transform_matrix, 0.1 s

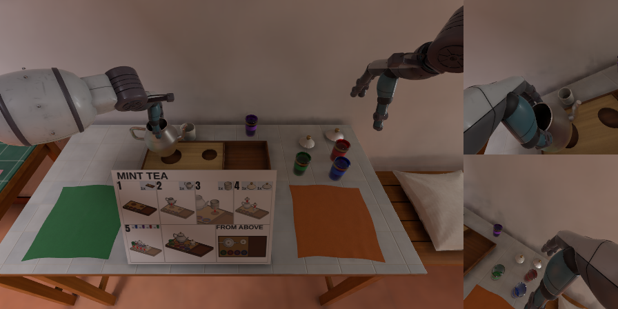R 639 -368 347, -1 -1 -100, 100 0 -1, 119, tips 21 -14 152, 30 130 154, 6 130 154. L 738 256 197, 2 0 -100, -98 -19 -2, 67, tips 21 -13 153, 30 -101 154, 5 -101 155. Base. Head 0 49. Camera 136 0 723, 66 0 -75, 0 -100 0
right matrix: 0.002 1.000 -0.007 0.639 1.000 -0.002 -0.007 -0.368 -0.007 -0.007 -1.000 0.347; gripper: 0.119; thumb: 0.021 -0.014 0.152; index: 0.030 0.130 0.154; middle: 0.006 0.130 0.154
left matrix: 0.192 -0.981 0.024 0.738 -0.981 -0.192 0.002 0.256 0.003 -0.024 -1.000 0.197; gripper: 0.067; thumb: 0.021 -0.013 0.153; index: 0.030 -0.101 0.154; middle: 0.005 -0.101 0.155
base: 0.000 0.000 0.000
head: -0.001 0.849

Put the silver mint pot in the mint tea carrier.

right matrix: 0.002 1.000 -0.005 0.638 1.000 -0.002 -0.006 -0.368 -0.006 -0.005 -1.000 0.348; middle: 0.006 0.130 0.155
left matrix: 0.197 -0.980 0.027 0.739 -0.980 -0.197 0.006 0.241 -0.001 -0.028 -1.000 0.187; gripper: 0.052; thumb: 0.023 -0.039 0.150; index: 0.029 -0.084 0.152; middle: 0.006 -0.093 0.153
